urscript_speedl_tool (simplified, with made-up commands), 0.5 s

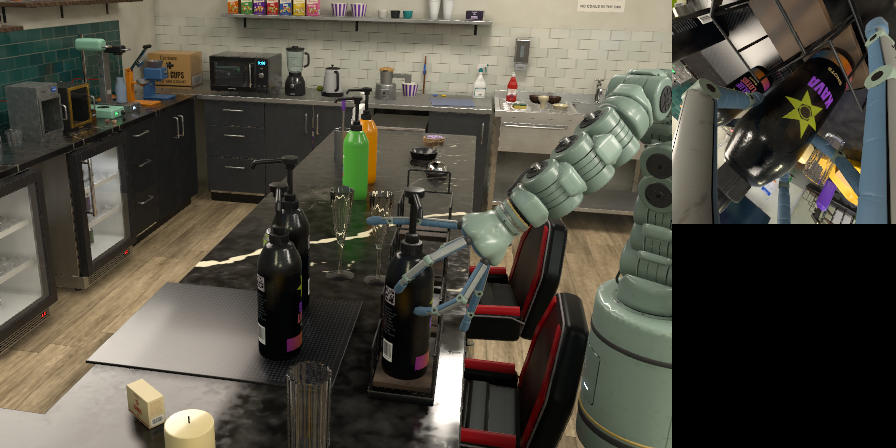R 137 499 1085, -74 67 10, -13 0 -99, 77, tips 0 -50 191, 129 -42 174, 25 34 191, -25 34 191, -129 -42 174. Camera 1777, 1 33 94, 100 -2 0

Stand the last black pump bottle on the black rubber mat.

speedl(in_tool([-0.083, -0.001, -0.084, 0.00, 0.11, 0.00]), a=5)
rq_move(169)
set_thumb([0.000, 0.000, 0.000])
set_index([-0.026, 0.009, 0.018])
set_middle([0.000, 0.000, 0.000])
set_ring([0.000, 0.000, 0.000])
set_little([0.028, 0.008, 0.019])
